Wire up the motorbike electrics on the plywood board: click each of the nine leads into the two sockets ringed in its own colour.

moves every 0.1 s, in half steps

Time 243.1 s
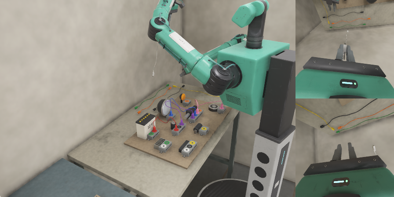C528 R553685679453565560421501438022e658632689 L524589665484597520422500438011e509575572

hold
hold
hold
hold
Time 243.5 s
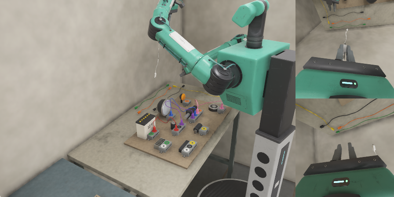C528 R553685679453565560421500438022e659632689 L524590665484597520422500438011e509575572

hold
hold
hold
hold
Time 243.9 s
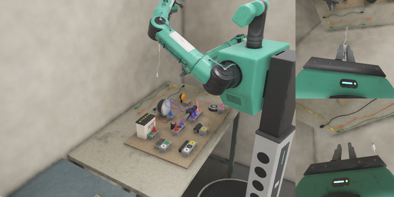C528 R553685679453565560422500438022e659632689 L524590665484597520422500438011e509575572

hold
hold
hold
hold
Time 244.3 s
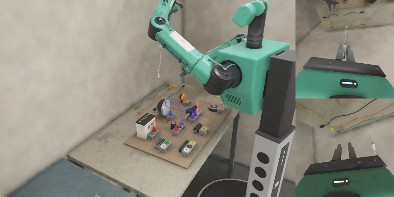C528 R553685679453565560422500438022e659632689 L524590665484597520422500438011e509575572

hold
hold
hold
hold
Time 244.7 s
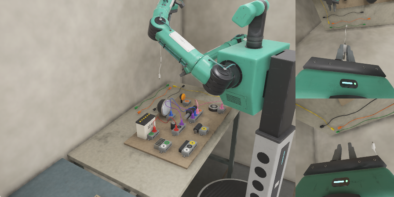C528 R553685679453565560422500438022e659632689 L524590665484597520422500438011e509575572

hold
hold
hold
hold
